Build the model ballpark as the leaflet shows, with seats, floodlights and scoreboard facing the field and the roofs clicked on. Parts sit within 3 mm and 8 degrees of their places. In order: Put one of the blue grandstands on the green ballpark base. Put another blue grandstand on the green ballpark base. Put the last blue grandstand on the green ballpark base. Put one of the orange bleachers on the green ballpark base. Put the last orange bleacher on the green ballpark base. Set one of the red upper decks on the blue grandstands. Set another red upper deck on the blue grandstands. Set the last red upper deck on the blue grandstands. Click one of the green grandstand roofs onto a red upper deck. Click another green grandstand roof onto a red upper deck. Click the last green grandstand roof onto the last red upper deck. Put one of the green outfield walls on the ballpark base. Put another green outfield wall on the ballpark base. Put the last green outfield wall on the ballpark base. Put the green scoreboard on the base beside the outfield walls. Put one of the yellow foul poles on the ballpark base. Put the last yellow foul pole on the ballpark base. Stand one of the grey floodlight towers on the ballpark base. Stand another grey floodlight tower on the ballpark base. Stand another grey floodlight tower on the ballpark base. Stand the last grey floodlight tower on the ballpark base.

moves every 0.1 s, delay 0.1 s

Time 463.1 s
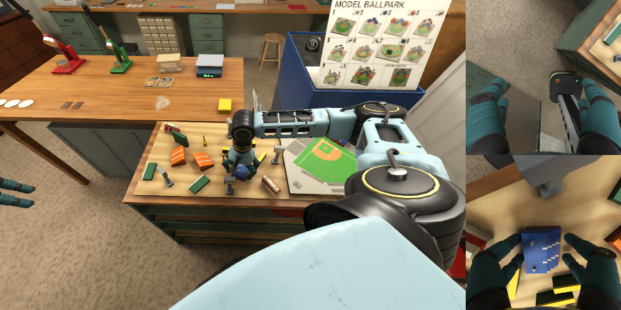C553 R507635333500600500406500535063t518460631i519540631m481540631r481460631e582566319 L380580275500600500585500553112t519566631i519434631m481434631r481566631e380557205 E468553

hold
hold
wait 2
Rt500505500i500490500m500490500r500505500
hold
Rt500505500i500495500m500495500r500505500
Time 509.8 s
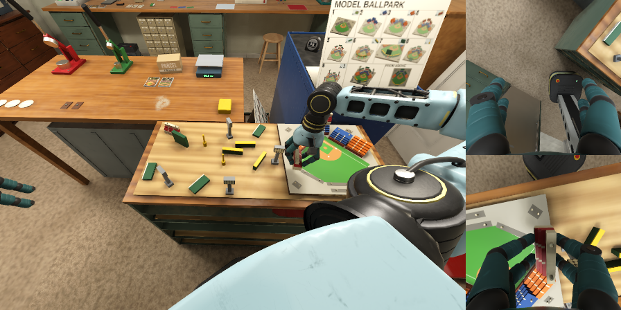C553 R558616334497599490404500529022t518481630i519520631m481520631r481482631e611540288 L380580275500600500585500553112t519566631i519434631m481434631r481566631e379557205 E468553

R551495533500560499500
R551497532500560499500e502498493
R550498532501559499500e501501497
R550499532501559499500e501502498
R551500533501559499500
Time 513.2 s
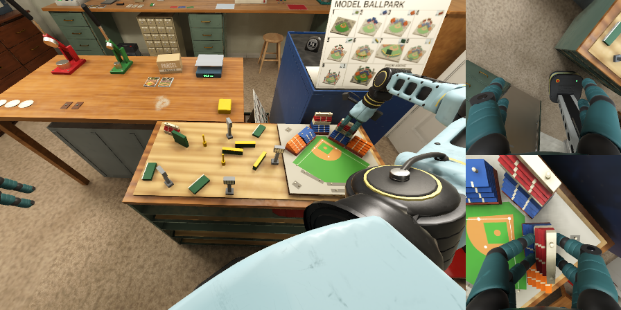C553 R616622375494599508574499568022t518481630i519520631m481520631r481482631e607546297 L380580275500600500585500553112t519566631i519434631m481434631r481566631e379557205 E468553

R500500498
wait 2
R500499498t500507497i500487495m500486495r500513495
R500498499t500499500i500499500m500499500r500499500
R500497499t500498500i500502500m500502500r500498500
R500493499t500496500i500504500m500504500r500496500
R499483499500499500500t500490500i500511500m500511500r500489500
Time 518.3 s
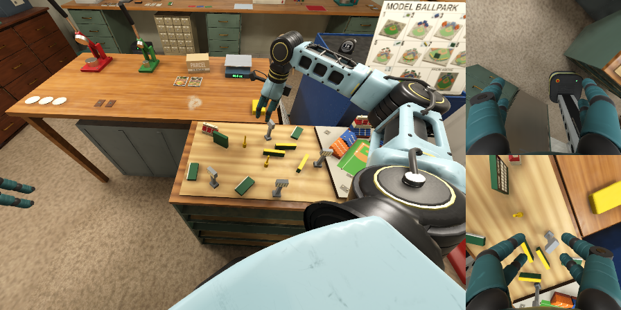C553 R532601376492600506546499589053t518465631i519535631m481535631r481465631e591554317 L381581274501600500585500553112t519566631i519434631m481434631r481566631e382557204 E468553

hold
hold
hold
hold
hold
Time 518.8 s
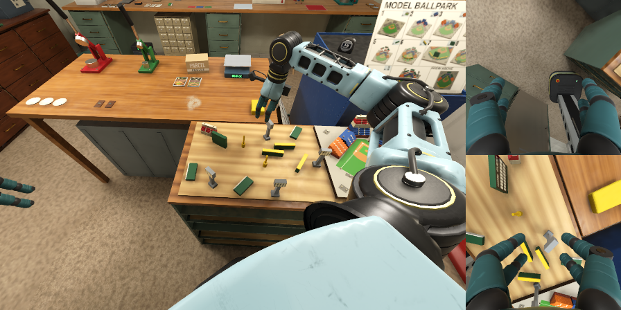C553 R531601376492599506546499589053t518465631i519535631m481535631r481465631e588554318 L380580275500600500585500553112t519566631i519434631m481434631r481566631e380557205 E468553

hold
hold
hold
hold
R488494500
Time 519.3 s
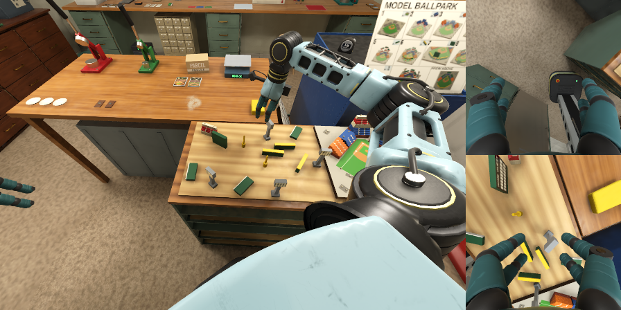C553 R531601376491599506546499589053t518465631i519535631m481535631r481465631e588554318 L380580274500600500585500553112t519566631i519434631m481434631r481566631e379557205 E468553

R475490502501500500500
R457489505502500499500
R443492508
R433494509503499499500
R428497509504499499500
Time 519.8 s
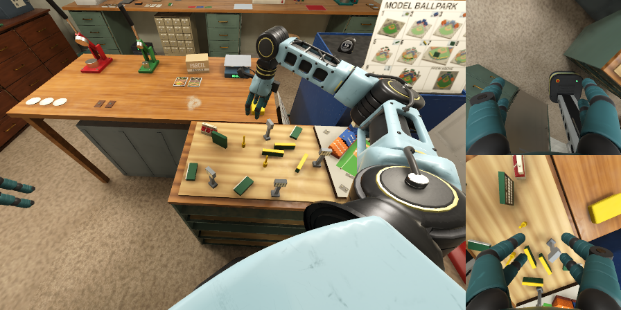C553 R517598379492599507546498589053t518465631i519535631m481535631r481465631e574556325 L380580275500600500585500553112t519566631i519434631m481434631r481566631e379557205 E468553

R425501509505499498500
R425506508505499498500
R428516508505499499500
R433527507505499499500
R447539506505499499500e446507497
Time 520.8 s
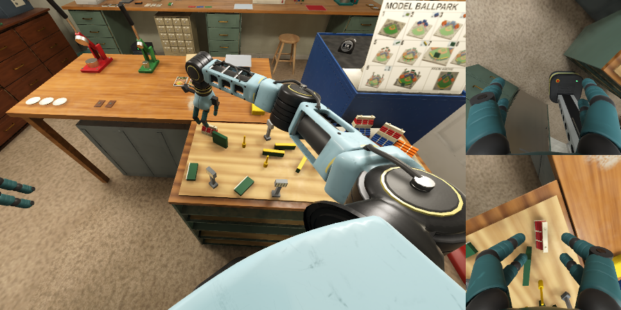C553 R474617385496599515544488589053t518465631i519535631m481535631r481465631e536562329 L380580274500600500585500553112t519566631i519434631m481434631r481566631e380557204 E468553

hold
hold
hold
hold
hold
R502512500t500505500i500495500m500495500r500505500
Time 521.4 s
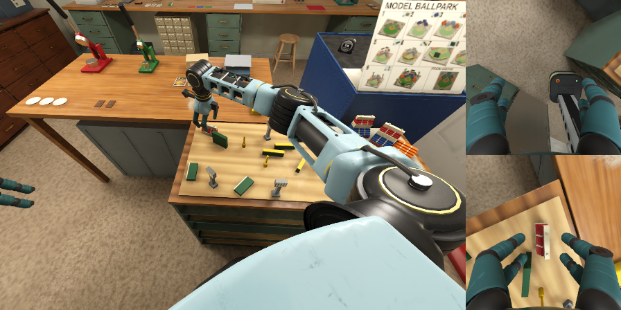C553 R473620385496599516543488589053t518465631i519535631m481535631r481465631e536563328 L380580274500600500585500553112t519566631i519434631m481434631r481566631e380557205 E468553

R503524500
R503532500t500505500i500495500m500495500r500505500
R502531500t500505500i500495500m500495500r500505500
R502526499500499500500t500505500i500495500m500495500r500505500
R501519499t500505500i500495500m500495500r500505500
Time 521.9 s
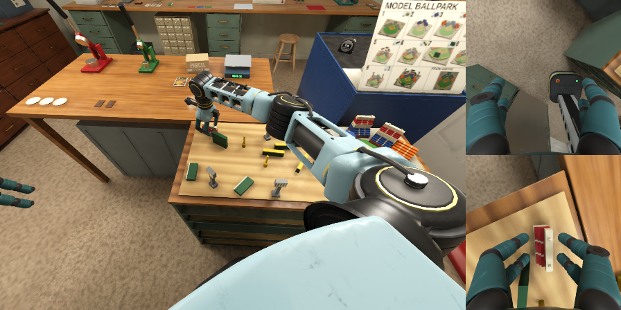C553 R473630385496599515543488589041t518472631i519529631m481529631r481471631e534567327 L380580274500600500585500553112t519566631i519434631m481434631r481566631e380557204 E468553

R501512498t500506500i500495500m500495500r500506500
Rt500506500i500495500m500495500r500506500
R501501499t500506500i500495500m500495500r500506500
Rt500506500i500495500m500495500r500506500
Rt500506500i500495500m500495500r500506500
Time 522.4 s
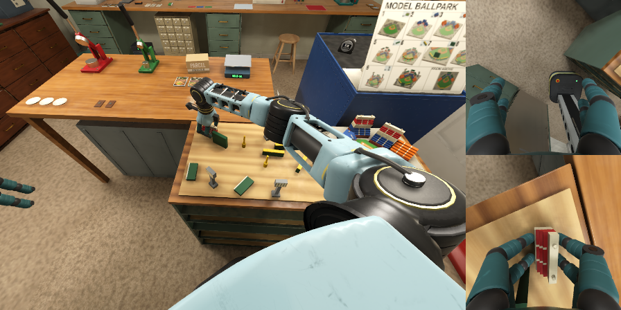C553 R473634385496599515543488590027t518480631i519523631m481522631r481479631e533569326 L380580274500600500585500553112t519566631i519434631m481434631r481566631e380557205 E468553

Rt500502499i500498499m500498499r500502499
Rt500507497i500487496m500488496r500511496
Rt500513494i500478491m500479491r500520491
Rt500518492i500472488m500473488r500526488
Rt500517493
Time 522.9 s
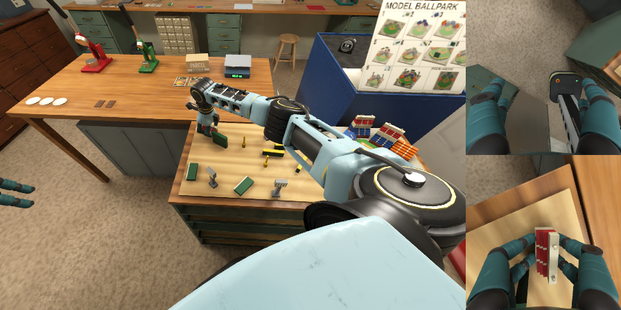C553 R473634385496599515543488590023t518482631i519521631m481520631r481481631e533569326 L380580274500600500585500553112t519566631i519434631m481434631r481566631e380557204 E468553

Ri500474489m500475489
hold
R501492499
R501478499
R504460498500499500500
R509444498500497500500e517478509
R522439497500493500500e531477510
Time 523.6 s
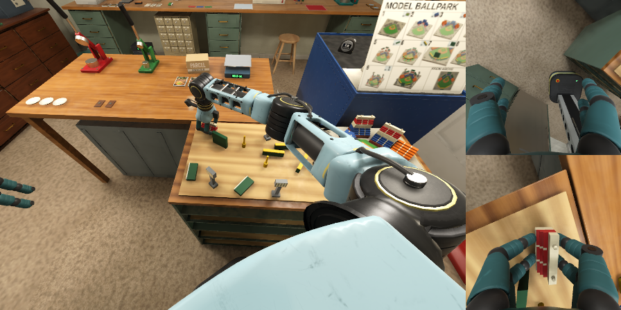C553 R474629385496599516542488590022t518483631i519521631m481520631r481482631e535567327 L380580274500600500585500553112t519566631i519434631m481434631r481566631e380557204 E468553

R541444495500490500500e547480509
R558456493499487500500
R571470493499485500500
R578483492499484499500
R581492491499482499500
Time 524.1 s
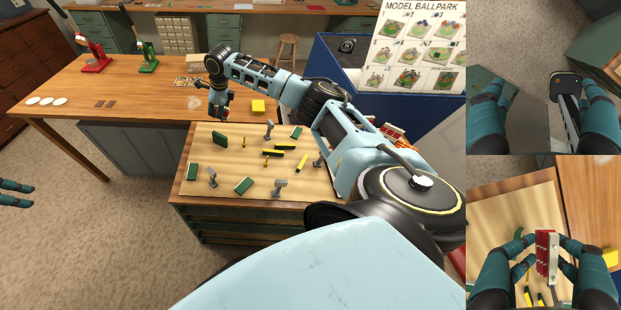C553 R490608384493599516529487595022t518483631i519521631m481520631r481482631e556560330 L380580274500600500585500553112t519566631i519434631m481434631r481566631e380557204 E468553

R581496491499481499500
R582498491499480499500
R582499491499479499500
R582500491499479500500
R581500491499478500500
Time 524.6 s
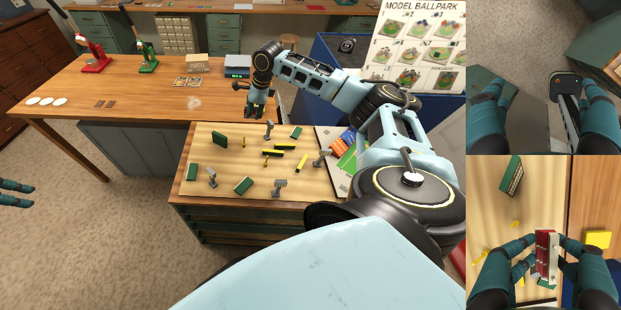C553 R522606380490599514503487599022t518483631i519521631m481520631r481482631e584557320 L380580274500600500585500553112t519566631i519434631m481434631r481566631e380557205 E468553

R581500491499478500500
R581500491499478499500
R581500491500479499500
R580500491500479499500
R580501491500480499500
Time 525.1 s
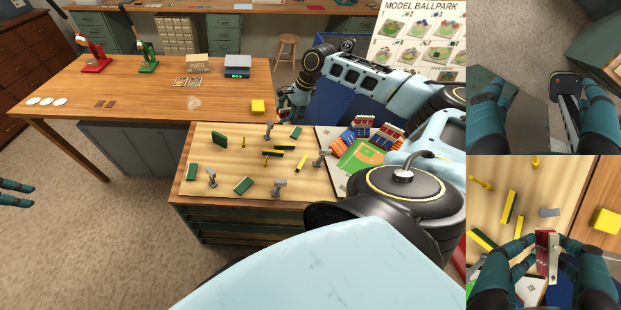C553 R556607377486599509472487595022t518483631i519521631m481520631r481482631e601549305 L380580274500600500585500553112t519566631i519434631m481434631r481566631e379557205 E468553

R580502491500480500500e515489478
R580503491500481500500
R580504491500482500500
R579505491500484499500
R576507491500486499500
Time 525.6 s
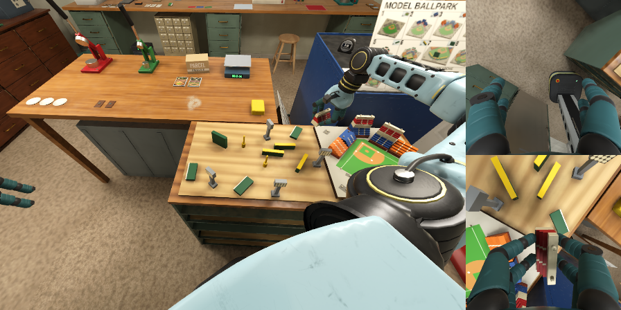C553 R589608374484599505447487584022t518483630i519521631m481520631r481482631e607544296 L380580275500600500585500553112t519566631i519434631m481434631r481566631e379557205 E468553

R570510492500488499500
R555515493500491499500
R536522495500494499500
R519521497
R508514498
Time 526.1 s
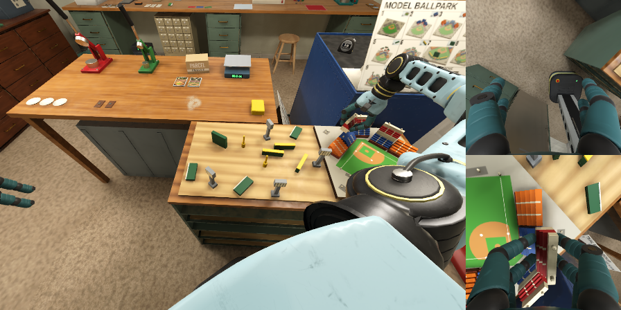C553 R615613371483598502434487574022t518483630i519521631m481520631r481482631e607545297 L380580275500600500585500553112t519566631i519434631m481434631r481566631e379557205 E468553

hold
hold
R499499498501500499500
hold
hold
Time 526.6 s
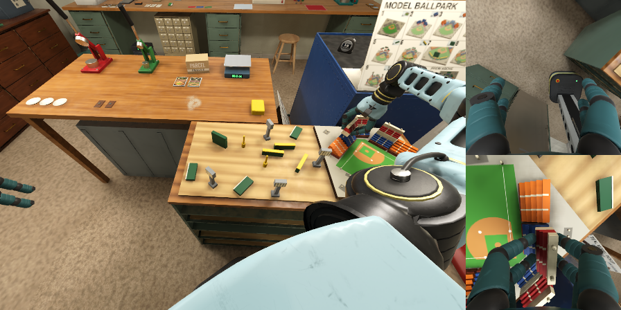C553 R617617371484599502433487573022t518483630i519521631m481520631r481482631e606546298 L380580275500600500585500553112t519566631i519434631m481434631r481566631e379557205 E468553

hold
R499503500497500497500
R499508500495499494500
R499509500
R499508500497500497500t500515494i500473488r500524489
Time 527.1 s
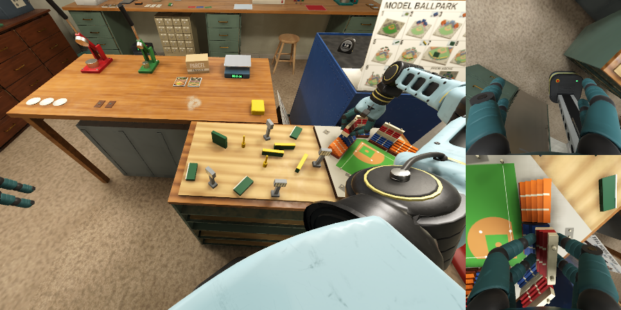C553 R617618371487599500433491573022t518483630i519521631m481520631r481482631e606546299 L380580275500600500585500553112t519566631i519434631m481434631r481566631e379557205 E468553

R500507499
R500507498
R500505498
hold
hold
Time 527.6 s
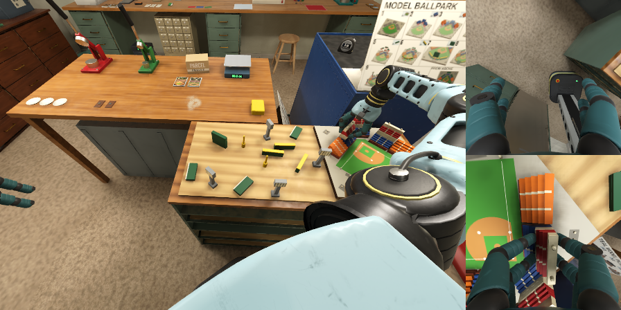C553 R617622371489599497432495573022t518483630i519521631m481520631r481482631e604548301 L380580275500600500585500553112t519566631i519434631m481434631r481566631e379557205 E468553

hold
Rt500508497i500486495m500487495r500513495
R500498499t500499500i500499500m500499500r500499500
R500497499t500498500i500502500m500502500r500498500
R499494499t500496500i500504500m500504500r500496500
R496482498500499500500t500489500i500510500m500511500r500490500
R490470496500498499500t500481500i500518500m500519500r500482500
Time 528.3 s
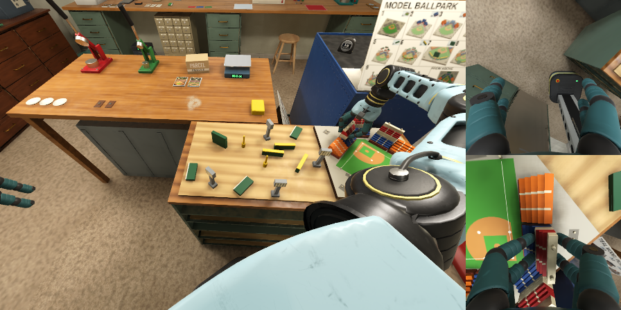C553 R617621371489599497432495573029t518479631i519524631m481523631r481478631e604548301 L380580275500600500585500553112t519566631i519434631m481434631r481566631e379557205 E468553

R472464492501496499500t500485500i500513500m500513500r500485500
R453464487501494499500i500508500
R435472483500492500500
R425480480500491500500
R420489479500490500500
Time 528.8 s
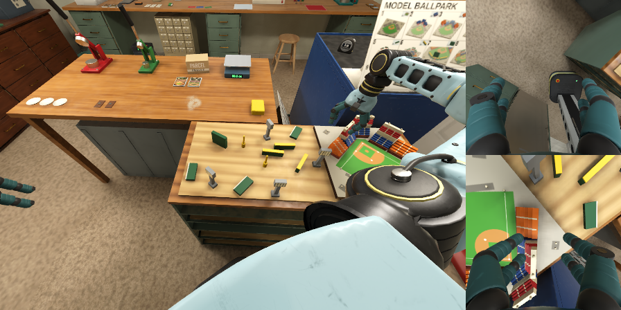C553 R601608368491600498427495568059t518463631i519538631m481537631r481463631e608542294 L380580275500600500585500553112t519566631i519434631m481434631r481566631e379557205 E468553

R419495479500489499500e500503501
R418498478500489500500
R418499479500488500500
R418500479500487500500
R417500479500486499500
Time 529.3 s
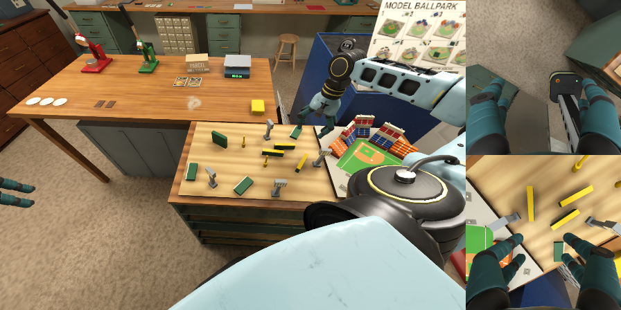C553 R568607360494600497417497556059t518462631i519538631m481537631r481462631e608542294 L380580275500600500585500553112t519566631i519434631m481434631r481566631e379557205 E468553

R417501478500486499500
R417501478501486500500
R418502478501486500500
R419503478501486500500
R419503479501487500500
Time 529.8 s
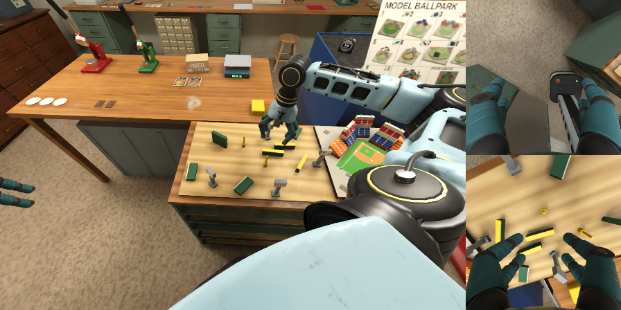C553 R534607351497600497408498538059t518462631i519538631m481538631r481462631e600550307 L380580275500600500585500553112t519566631i519434631m481434631r481566631e379557205 E468553

R419504479501487500500e446524540
R419506479501487499500
R420507479502487499500
R420509479502488500500
R420511479502489500500
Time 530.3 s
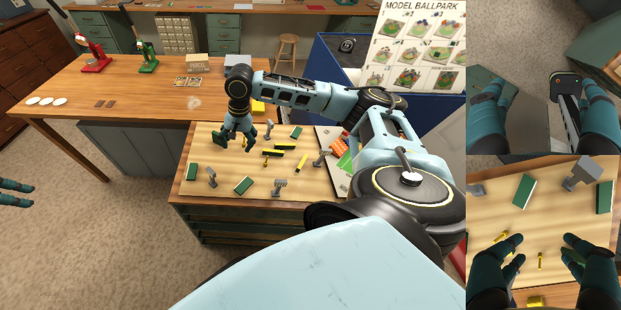C553 R501610343499600498402500521059t518462631i519538631m481538631r481462631e578560323 L380580274500600500585500553112t519566631i519434631m481434631r481566631e380557205 E468553

R421515479502489500500
R424520479501490500500
R431528481501491501500e434512500
R441534484501493501500
R461537489502495501500
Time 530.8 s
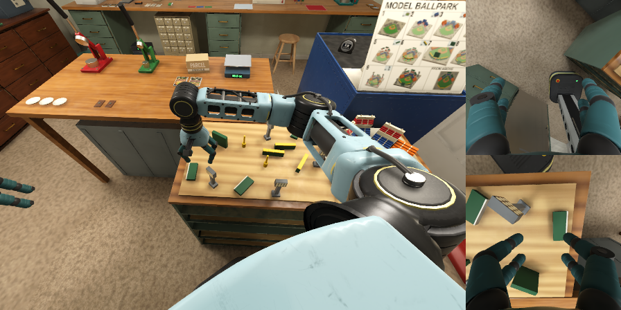C553 R469618336501600499400501506059t518462631i519538631m481538631r481462631e548567329 L380580274500600500585500553112t519566631i519434631m481434631r481566631e380557205 E468553

R479536494
R493527498
hold
hold
hold
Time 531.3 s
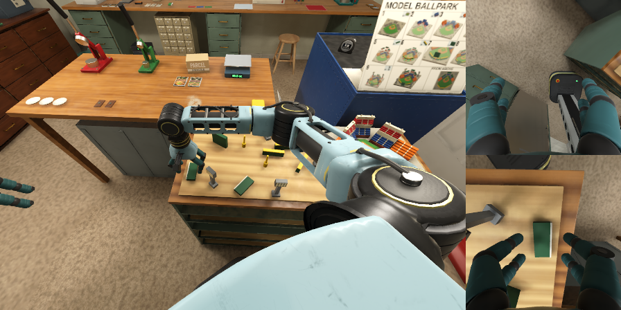C553 R461629333501600500400501503059t518462631i519538631m481538631r481462631e537571326 L380580274500600500585500553112t519566631i519434631m481434631r481566631e380557205 E468553

hold
hold
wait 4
R502506500t500505500i500495500m500495500r500505500
R502511501
R502515501t500505500i500495500m500495500r500505500
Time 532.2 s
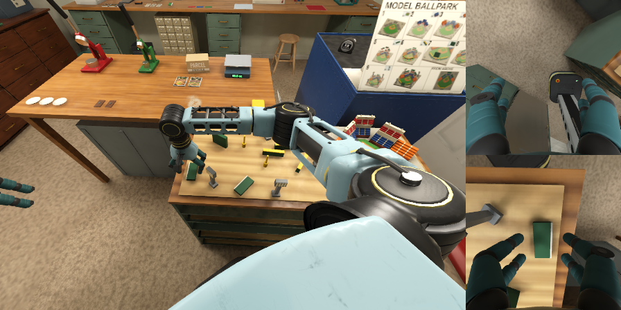C553 R461631334500600500400500503053t518466631i519535631m481535631r481465631e538572326 L380580274500600500585500553112t519566631i519434631m481434631r481566631e380557205 E468553

R502514500t500505500i500495500m500495500r500505500
R502512499t500505500i500495500m500495500r500505500
R501509499t500505500i500495500m500495500r500505500
Rt500505500i500495500m500495500r500505500
Rt500504500i500495500m500495500r500505500
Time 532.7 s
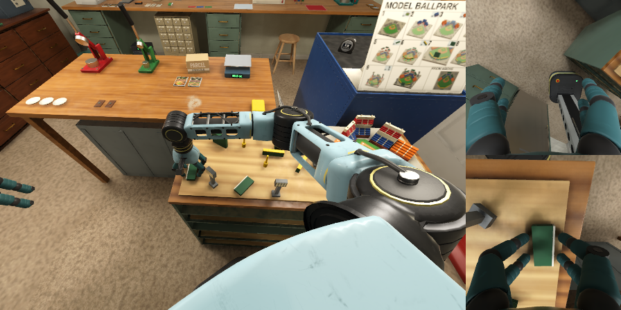C553 R462636334500600500400500503041t518472631i519529631m481529631r481471631e538574325 L380580274500600500585500553112t519566631i519434631m481434631r481566631e380557205 E468553

Rt500504500i500494500m500495500r500505500
Rt500504500m500495500r500505500
Rt500504500i500494500m500495500r500505500
Rt500504500i500494500m500495500r500505500
Rt500502500i500495499m500496499r500503499
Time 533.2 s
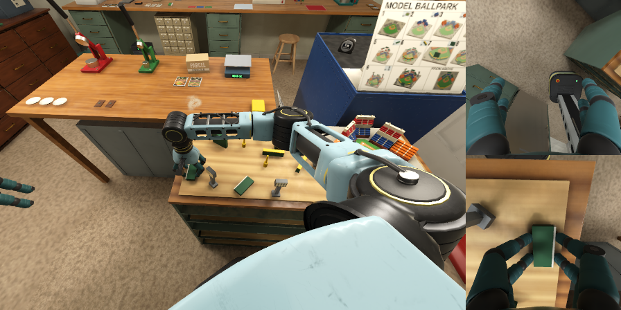C553 R461636334500600500400500503031t518477631i519525632m481524631r481476631e538574325 L380580274500600500585500553112t519566631i519434631m481434631r481566631e380557205 E468553

Rt500505498i500489496m500490497r500509497
Rt500509497i500483494m500484495r500515495
Rt500510496i500483494m500483494r500517494
Rt500510497r500516495
Rm500484495
R502492500500502500500
R502478500500505500500
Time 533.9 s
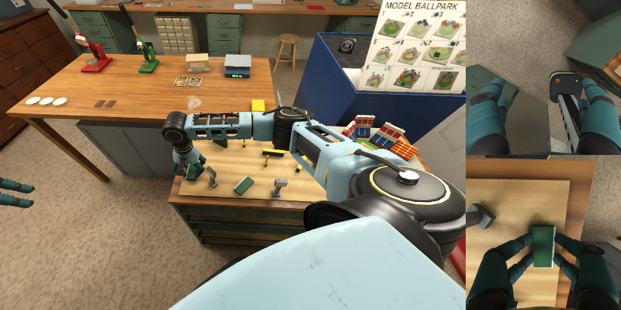C553 R462636334500600500400500503029t518478630i519523631m481522631r481477631e538574325 L380580274500600500585500553112t519566631i519434631m481434631r481566631e380557205 E468553

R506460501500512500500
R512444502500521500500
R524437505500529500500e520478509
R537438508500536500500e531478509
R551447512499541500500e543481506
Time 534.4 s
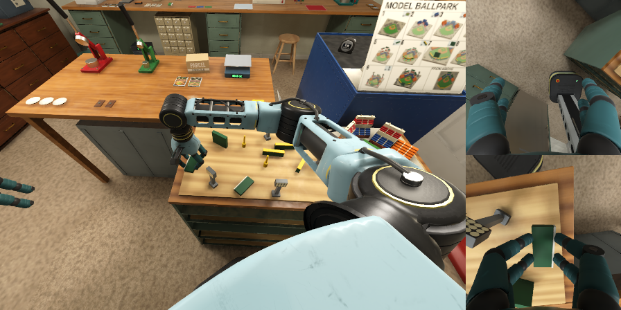C553 R465620335500600500403499523029t518478630i519523631m481522631r481477631e542569328 L380580274500600500585500553112t519566631i519434631m481434631r481566631e380557205 E468553

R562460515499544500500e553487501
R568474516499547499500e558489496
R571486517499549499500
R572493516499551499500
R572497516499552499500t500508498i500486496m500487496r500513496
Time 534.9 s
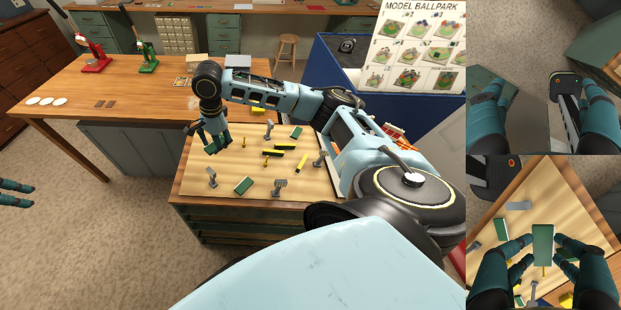C553 R491604341499600500440499580013t518484629i519514628m481513628r481486628e569563326 L380580274500600500585500553112t519566631i519434631m481434631r481566631e380557205 E468553

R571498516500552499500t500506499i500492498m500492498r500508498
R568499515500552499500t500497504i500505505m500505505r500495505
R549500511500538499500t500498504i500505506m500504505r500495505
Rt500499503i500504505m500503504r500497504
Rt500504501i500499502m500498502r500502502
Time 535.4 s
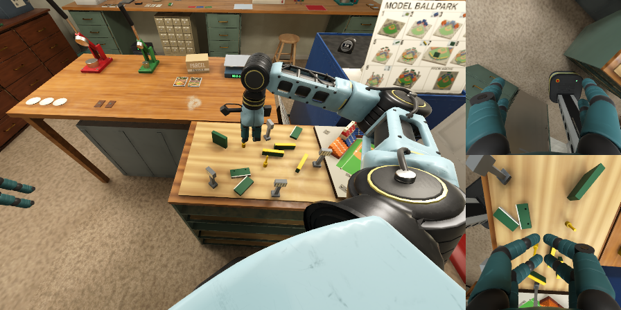C553 R516604347499600500500500600007t518487631i519509629m481510630r481490630e586558318 L380580274500600500585500553112t519566631i519434631m481434631r481566631e379557205 E468553

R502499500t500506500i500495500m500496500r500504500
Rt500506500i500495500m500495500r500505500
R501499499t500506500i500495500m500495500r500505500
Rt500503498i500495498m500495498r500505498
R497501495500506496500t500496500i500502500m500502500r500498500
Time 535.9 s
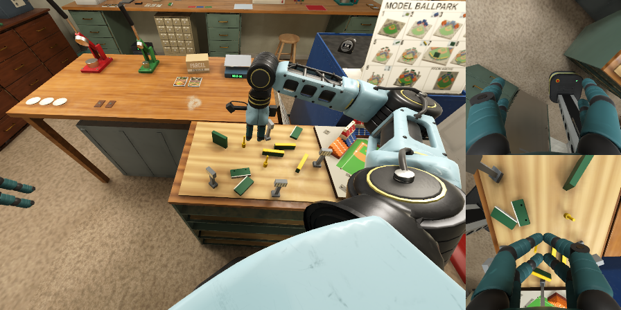C553 R518604348500600500507500600000t518493632i519507632m481507632r481493631e588557317 L380580275500600500585500553112t519566631i519434631m481434631r481566631e380557205 E468553

R493504491499513491500t500479502i500521502m500522502r500479502
R488507486496524485500t500462501i500535502m500535502r500461501
R485509483494532479500t500466500i500540499m500540499r500460499e455513522
R484510482490539475500t500475498e449502524
R484510483487543473500t500488498e449493522
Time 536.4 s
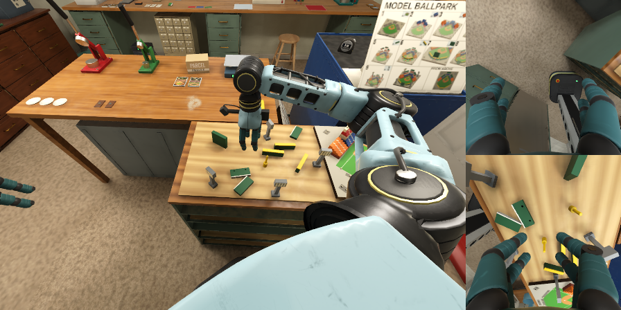C553 R515606344514599495529501596056t518462633i519534634m481534634r481464633e579561322 L380580275500600500585500553112t519566631i519434631m481434631r481566631e380557205 E468553

R486510485483545474500e451486519
R487511486480545476500e457486514
R490514488477545479500e464488510
R491518490475546482500e472499505
R494524493476542487500
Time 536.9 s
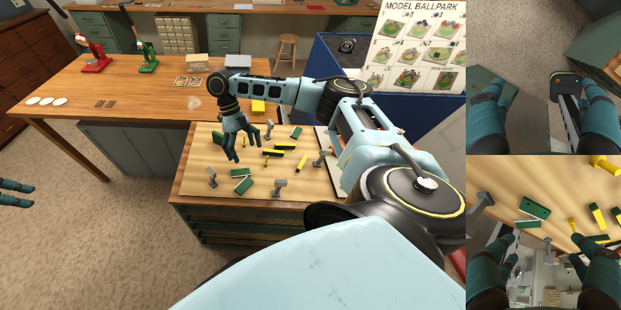C553 R510611337532583454580501559084t518450631i519550631m481550631r481450631e561557329 L380580274500600500585500553112t519566631i519434631m481434631r481566631e380557205 E468553

R496530495478537491500
R499534496484526495500
R500534497
R501526498
hold
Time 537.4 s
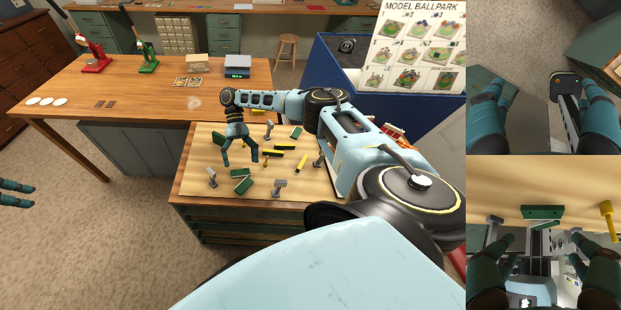C553 R507623334513561422599500516084t518450631i519550631m481550631r481450631e555564329 L380581274500600500585500553112t519566631i519434631m481434631r481566631e380557204 E468553

hold
hold
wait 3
R500500499
R499499499
hold
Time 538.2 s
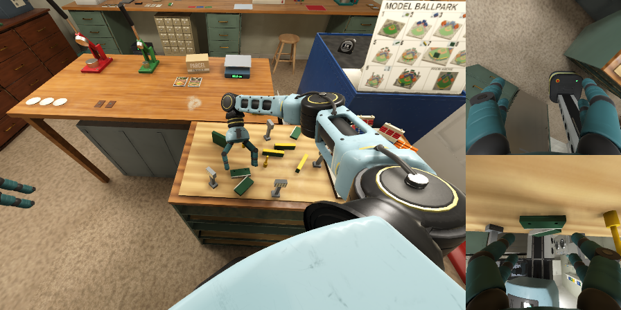C553 R507626334512561422599500515084t518450631i519550631m481550631r481450631e554566328 L380581274500600500585500553112t519566631i519434631m481434631r481566631e380557205 E468553

hold
hold
R501506499
R502511500
R502515500
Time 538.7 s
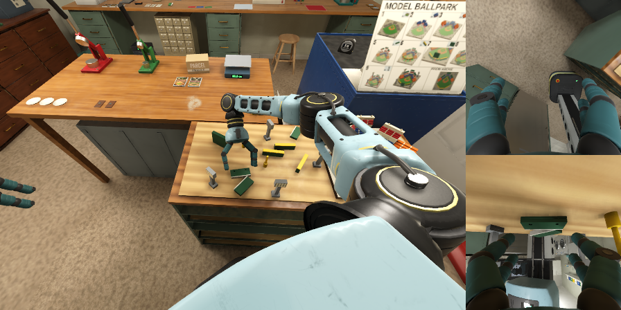C553 R507627334512561422599500515084t518450631i519550631m481550631r481450631e554566329 L380581274500600500585500553112t519566631i519434631m481434631r481566631e380557205 E468553

R501515500
R501513499
R501510499
hold
hold
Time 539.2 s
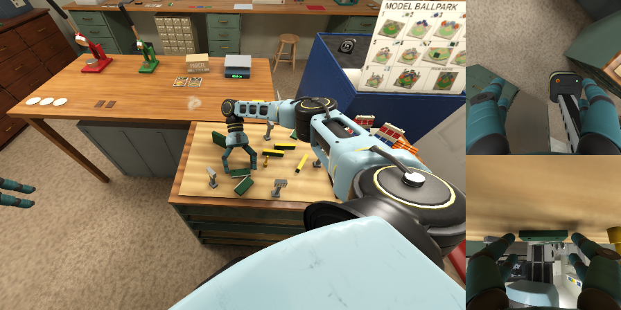C553 R507633334512561422599500515084t518450631i519550631m481550631r481450631e551569328 L380581274500600500585500553112t519566631i519434631m481434631r481566631e380557205 E468553

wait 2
Rt500505500i500494500m500494500r500507500
Rt500511500i500488500m500488500r500513500
Rt500511500i500488500m500488500
Rt500511500i500488500m500488500r500512500
Rt500498500i500501500m500488500r500512500
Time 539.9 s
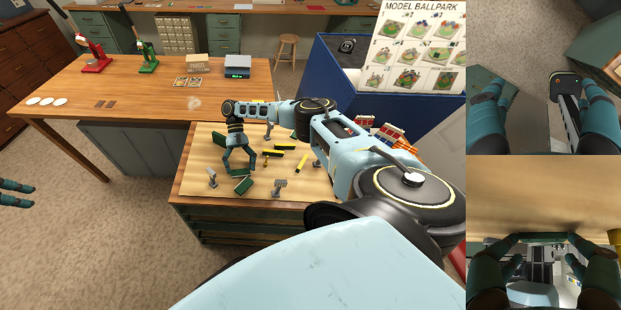C553 R507633334512561422599500515071t518457631i519543631m481542631r481459631e551569328 L380581274500600500585500553112t519566631i519434631m481434631r481566631e380557205 E468553

Rm500488500r500512500
Rm500488500r500512500
Rm500488500r500511500
Rt500506500i500491500m500494499r500505499
Rt500513499i500481498m500489496r500511496
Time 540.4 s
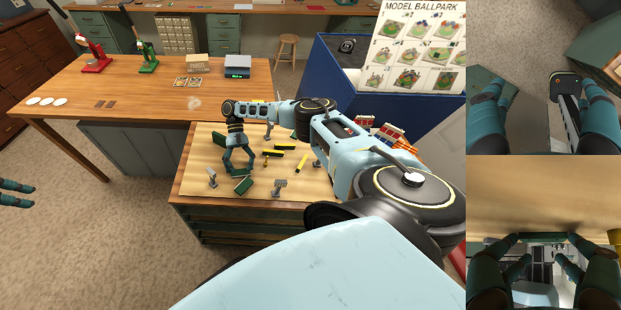C553 R507633334512561422599500515073t518455631i519544631m481524631r481476631e551569328 L380581274500600500585500553112t519566631i519434631m481434631r481566631e380557205 E468553

Rt500517498i500475497m500485494r500515494
hold
Rt500517499i500475497m500490497r500510497
Rt500516499m500496499r500504499
hold
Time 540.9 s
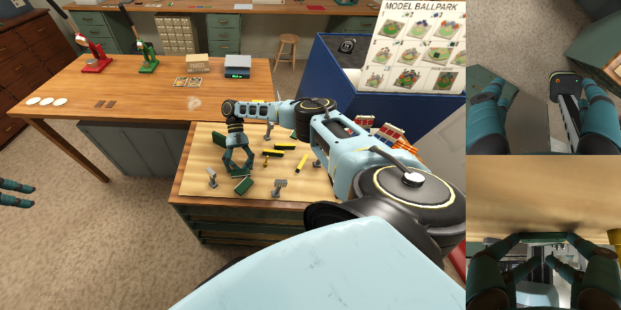C553 R507633334512561422599500515068t518458631i519542631m481509626r481491626e551569328 L380581274500600500585500553112t519566631i519434631m481434631r481566631e380557205 E468553

hold
R500490499
R500481499
R500472499504498501500
R500468498510495502500e519477504
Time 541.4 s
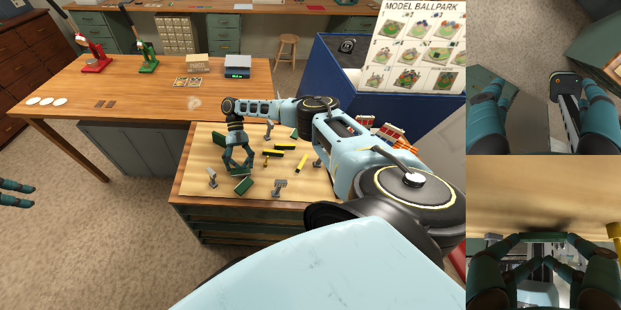C553 R507630334512561422599500515068t518458631i519542631m481508626r481492625e552568328 L380581274500600500585500553112t519566631i519434631m481434631r481566631e380557204 E468553

R501473498518490504500
R500480497525486506500
R500486497529484509500
R499489498530483510500
R499492499530483512500
